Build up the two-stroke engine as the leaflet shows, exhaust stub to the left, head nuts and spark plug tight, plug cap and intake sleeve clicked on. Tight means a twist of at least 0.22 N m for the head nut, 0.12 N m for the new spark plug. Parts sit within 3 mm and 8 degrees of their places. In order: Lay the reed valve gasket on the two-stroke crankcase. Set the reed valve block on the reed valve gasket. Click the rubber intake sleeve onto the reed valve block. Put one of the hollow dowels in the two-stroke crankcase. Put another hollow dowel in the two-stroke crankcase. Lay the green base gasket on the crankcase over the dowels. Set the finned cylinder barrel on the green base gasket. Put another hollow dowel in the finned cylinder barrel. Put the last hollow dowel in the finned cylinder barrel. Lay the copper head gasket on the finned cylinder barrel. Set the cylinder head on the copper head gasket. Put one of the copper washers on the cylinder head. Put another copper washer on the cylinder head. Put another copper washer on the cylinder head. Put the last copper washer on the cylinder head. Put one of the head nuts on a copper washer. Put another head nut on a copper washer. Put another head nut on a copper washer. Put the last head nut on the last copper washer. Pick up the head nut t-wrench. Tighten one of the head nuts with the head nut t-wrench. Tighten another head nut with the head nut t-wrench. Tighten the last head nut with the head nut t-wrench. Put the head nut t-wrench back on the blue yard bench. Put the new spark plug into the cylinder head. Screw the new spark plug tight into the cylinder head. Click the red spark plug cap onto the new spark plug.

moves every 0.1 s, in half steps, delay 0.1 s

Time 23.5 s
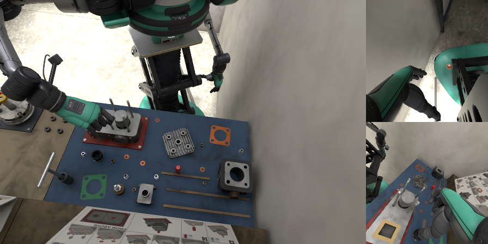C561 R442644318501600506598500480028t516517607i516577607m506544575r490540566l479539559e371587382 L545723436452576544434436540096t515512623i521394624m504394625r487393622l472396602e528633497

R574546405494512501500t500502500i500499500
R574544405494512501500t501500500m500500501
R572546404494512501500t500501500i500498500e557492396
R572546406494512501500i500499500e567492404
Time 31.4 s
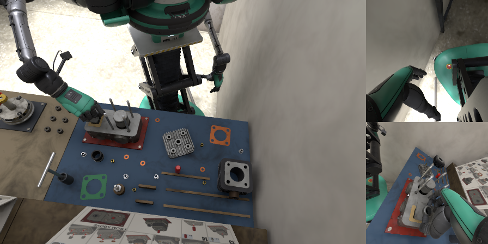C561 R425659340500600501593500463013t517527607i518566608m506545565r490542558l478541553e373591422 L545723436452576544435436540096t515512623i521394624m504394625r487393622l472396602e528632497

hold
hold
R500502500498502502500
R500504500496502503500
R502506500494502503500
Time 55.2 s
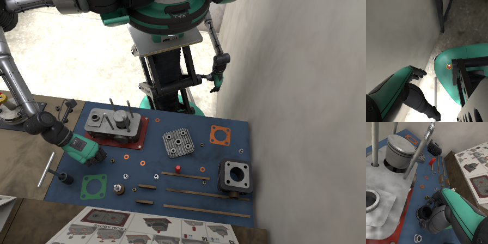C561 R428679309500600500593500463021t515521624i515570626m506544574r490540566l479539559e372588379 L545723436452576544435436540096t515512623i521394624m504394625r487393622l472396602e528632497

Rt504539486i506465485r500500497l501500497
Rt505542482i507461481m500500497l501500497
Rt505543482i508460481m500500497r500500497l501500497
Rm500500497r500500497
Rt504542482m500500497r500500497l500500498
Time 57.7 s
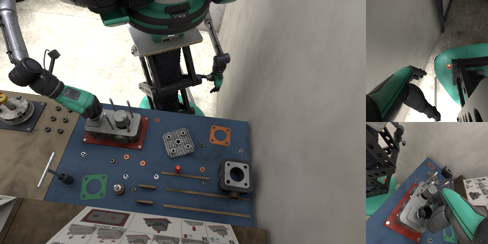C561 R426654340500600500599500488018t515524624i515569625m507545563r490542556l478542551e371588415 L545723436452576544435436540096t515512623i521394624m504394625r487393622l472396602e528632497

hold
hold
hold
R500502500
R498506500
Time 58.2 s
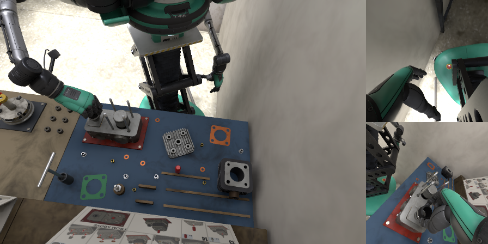C561 R426654340500600500599500488018t515524624i515569625m507545563r490542556l478542551e371588415 L545723436452576544435436540096t515512623i521394624m504394625r487393622l472396602e528632496

R498510502502500500500
R498510502
R498510502
R500510500
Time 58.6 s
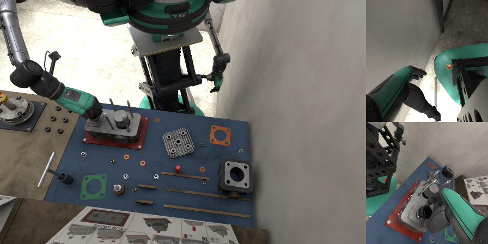C561 R425656341500600501599500488018t515524624i515569625m507545563r490542556l478542551e370587414 L545723436452576544435436540096t515512623i521394624m504394625r487393622l472396602e528632497

R500508500
R500508500
R500510500
R500512500
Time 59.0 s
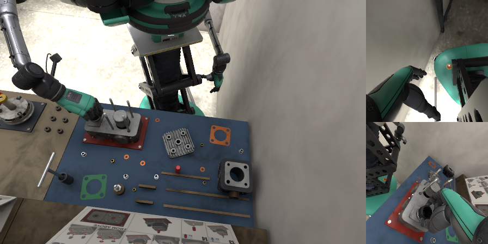C561 R425659340500600501599500488018t515524624i515569625m507545563r490542556l478542551e370587414 L545723436452576544435436540096t515512623i521394624m504394625r487393622l472396602e528632497

R500510500
R500506500
R500500500
hold
R500500500
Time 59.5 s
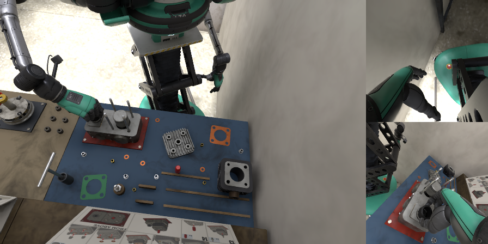C561 R425660341500600501599500488018t515524624i515569625m507545563r490542556l478542551e370587413 L545723436452576544435436540096t515512623i521394624m504394625r487393622l472396602e528632496

hold
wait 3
R500504500
R500510500
R500514500
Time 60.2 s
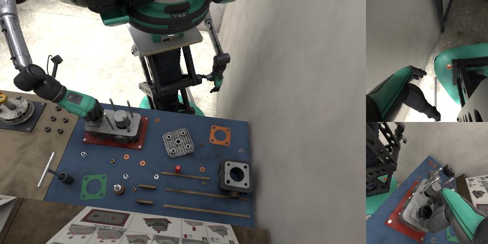C561 R425660341500600501599500488018t515524624i515569625m507545563r490542556l478542551e370587413 L545723436452576544435436540096t515512623i521394624m504394625r487393622l472396602e528632496

R500516500
R500520500
R500524500
hold
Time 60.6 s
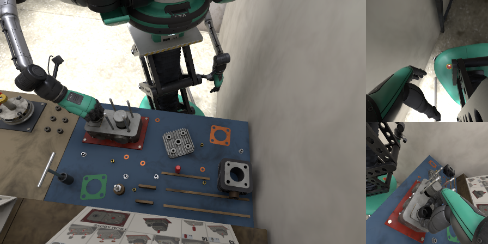C561 R425661341500600500599500487019t515523624i515568625m507545563r490542556l478542551e370587413 L545723436452576544435436540096t515512623i521394624m504394625r487393622l472396602e528632496

R498520500
R498500498
hold
hold
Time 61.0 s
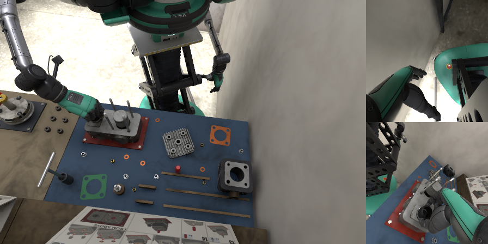C561 R425660341500600501599500488019t515523624i515568625m507545563r490542556l478542551e370587413 L545723436452576544435436540096t515512623i521394624m504394625r487393622l472396602e528632496

hold
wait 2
Rt502525493i503476493
R500502500t500502500i500498500
Rt500499500i500501500
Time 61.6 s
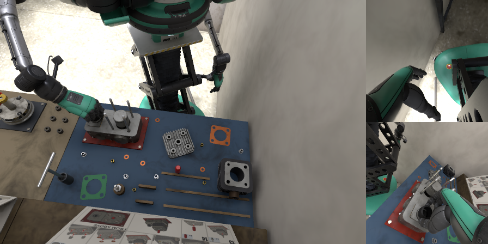C561 R425660341500600501599500488019t515522624i514569625m507545563r490542556l478542551e370587413 L545723436452576544435436540096t515512623i521394624m504394625r487393622l472396602e528632497

Rt500499500i501501500
Rt500499500i500501500
Rt500498500i500502500
Rt500492499i500508500m500499504r500498502l500499501
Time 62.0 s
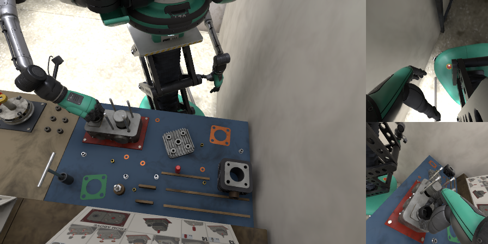C561 R425660341500600501599500488023t515520625i515571625m507545563r490542556l478542551e370587413 L545723436452576544435436540096t515512623i521394624m504394625r487393622l472396602e528632497

Ri500511500m500500506r500498506l501498505
Rt500495500i500507500m500500506l500499504
Rt500499500i500501500m500500506l501498504
R500490500t500501500m500499505r500500502l501499504
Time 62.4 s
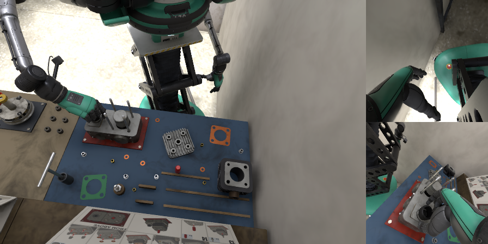C561 R425661341500600501599500488035t514513624i515581625m507544569r490540561l478540555e370587413 L545723436452576544435436540096t515512623i521394624m504394625r487393622l472396602e528632497

R500472500r500500502l501499504
R500446500m500500502r500500502l500500502
R500420500r500500502l500500502
R500400498r500500502l500500501e504502515
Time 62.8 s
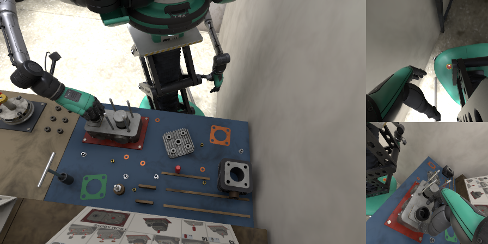C561 R425652341500600500599500488033t515514624i515579625m507544574r490540564l479539559e371586416 L545723436452576544435436540096t515512623i521394624m504394625r487393622l472396602e528632497

R504388497r500500502e501502506
R515398492504500499500t500502501i500497500e496502483
R529422481506502499500t501508500i501492499m500500499r500500499l500500499
R548458468508504499500t500502500i500498500m499500500r500500501l501500500
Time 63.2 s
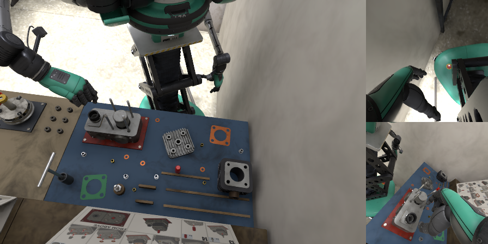C561 R427631339500600501599500487031t515515624i515578625m507544574r490540566l479539560e370586413 L545723436452576544435436540096t515512623i521394624m504394625r487393622l472396602e528632496

R570490454508506497500
R590518445510506497500t500499500i500502500m500500501r500500501
R600538438512506498500
R607546435513508496500t500500501
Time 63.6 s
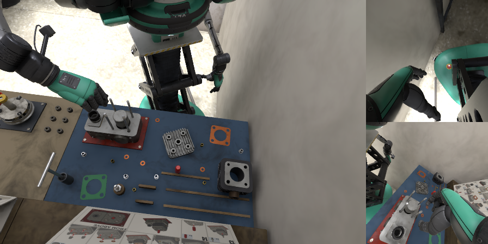C561 R443630330502600509599500484028t515517624i515576625m506544574r490540566l479539560e370583390 L545723436452576544434436540096t515512623i521394624m504394625r487393622l472396602e528632496

R609550433513510496500t501510499i501490499m500500499r500500498l500500499
R611550433511510495500t500502500i500499500m500499500r500500499l499500500
R611550433511508495500t500506499i500496500m500500499
R609552433511508495500t501515497i501487498m500500498r500501498l500501498
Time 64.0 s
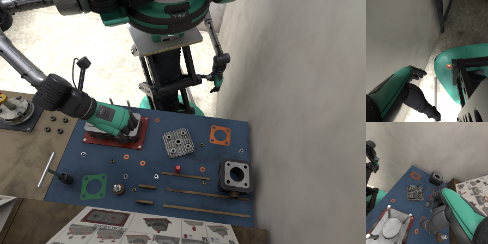C561 R467640316505598519597499478021t515522624i516572625m506543574r490540565l479539559e380585362 L545723436452576544434436540096t515512623i521394624m504394625r487393622l472396602e528632496

R609552433511510495500t500499500i499500500m500501500r500500501l501500500e584514394
R609550433511510495500t501509498i501492498m500500499r500500499l501500499
R609548431510510497500t499494502i499505502m500500502r500500502l500500501
R609552433510508497500t500499501i500501501r500500501l500500501
